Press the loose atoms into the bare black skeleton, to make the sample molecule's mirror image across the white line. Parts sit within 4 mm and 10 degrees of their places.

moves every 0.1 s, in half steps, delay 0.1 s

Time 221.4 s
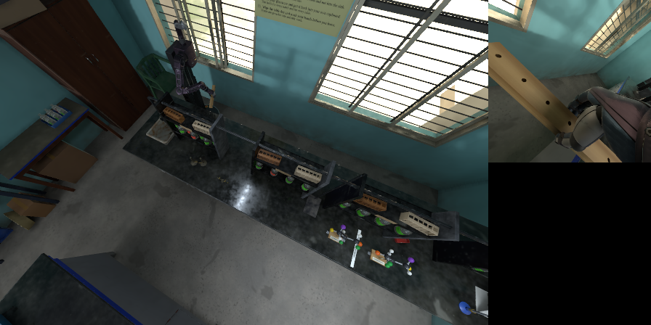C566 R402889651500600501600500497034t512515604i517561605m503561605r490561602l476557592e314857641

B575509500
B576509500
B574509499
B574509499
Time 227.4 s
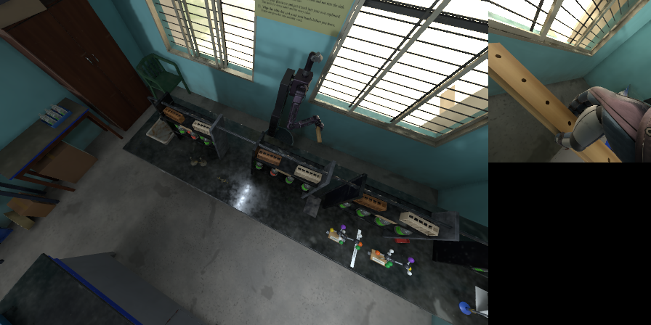C566 R710889524500600501600500497034t512515604i517561605m503561605r490561602l476557591e622857514

B519500499
B514500499
B508500500
hold
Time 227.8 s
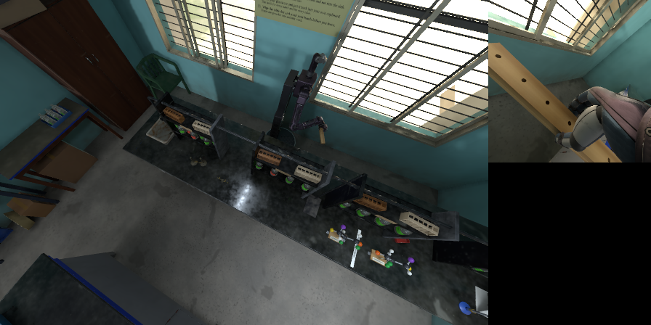C566 R717889521500600501600500497034t512515604i517561605m503561605r490561602l476557591e629857511

B503500500
B507500500
B512500500
B517500500
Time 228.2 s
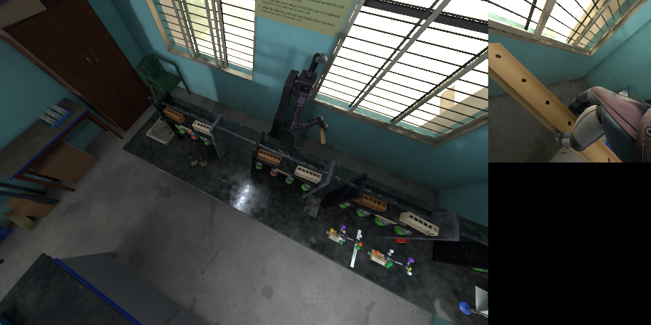C566 R718889520500600501600500497034t512515604i517561605m503561605r490561602l476557591e631857510

B522500500
B527500500
Rm500489497l502498499 B532500500
B537500500
